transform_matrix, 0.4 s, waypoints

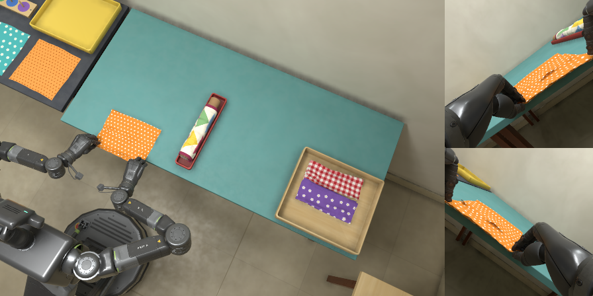R 497 -115 30, 51 12 -85, 84 13 52, 0, tips 15 38 125, 23 50 126, 5 49 126, -13 47 122, -28 49 109. L 497 99 30, 50 -12 -86, -85 11 -51, 0, tips 14 -38 125, 21 -49 125, 4 -49 126, -13 -47 121, -28 -49 109. Base. Camera 302 -620 1626, 25 11 -96, 43 -90 1
right matrix: -0.176 0.844 0.506 0.497 0.984 0.133 0.121 -0.115 0.035 0.520 -0.854 0.030; gripper: 0.000; thumb: 0.015 0.038 0.125; index: 0.023 0.050 0.126; middle: 0.005 0.049 0.126; ring: -0.013 0.047 0.122; little: -0.028 0.049 0.109
left matrix: -0.154 -0.851 0.502 0.497 -0.987 0.109 -0.118 0.099 0.046 -0.514 -0.857 0.030; gripper: 0.000; thumb: 0.014 -0.038 0.125; index: 0.021 -0.049 0.125; middle: 0.004 -0.049 0.126; ring: -0.013 -0.047 0.121; little: -0.028 -0.049 0.109
base: 0.000 0.000 0.000

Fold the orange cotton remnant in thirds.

right matrix: -0.171 0.913 0.370 0.479 0.984 0.141 0.108 -0.115 0.047 0.383 -0.923 0.041; thumb: 0.016 0.053 0.120; index: 0.021 0.042 0.123; middle: 0.004 0.044 0.124; ring: -0.013 0.048 0.122
left matrix: -0.145 -0.918 0.369 0.479 -0.988 0.116 -0.101 0.099 0.049 -0.379 -0.924 0.041; thumb: 0.017 -0.053 0.120; index: 0.020 -0.042 0.123; middle: 0.005 -0.045 0.124; ring: -0.013 -0.048 0.121; little: -0.028 -0.050 0.109
